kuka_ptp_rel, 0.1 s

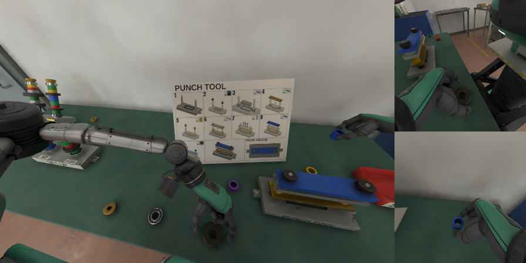R joints 103 70 -106 73 120 -36 10, 634 -413 79, 10 50 -86, 98 -21 0, 14, tips 16 26 124, 16 67 125, 6 45 62, -10 42 56, -22 42 51. L joints 97 51 -108 129 117 -46 -18, 236 13 37, -50 -2 -87, -4 100 0, 46, tips 15 -5 125, 15 -88 125, 6 -44 74, -10 -40 66, -21 -39 60. Torso joints 210. Base. Head 13 33. Camera 159 20 444, 71 19 -67, 23 -97 -4

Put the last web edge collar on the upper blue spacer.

R: PTP_REL {A1 -0.02, A2 -0.03, A3 0.01, A4 -0.05, A5 0.04, A6 -0.01, A7 -0.04}
R: GRIP(0.6)
L: PTP_REL {A1 -0.38, A2 -0.16, A3 -0.17, A4 -0.25, A5 -0.31, A6 0.20, A7 -0.18}
L: GRIP(41.6)
L: SET_thumb({thumb_x 0.0, thumb_y -3.9, thumb_z 0.0})
L: SET_index({index_x -0.2, index_y 5.4, index_z -0.1})
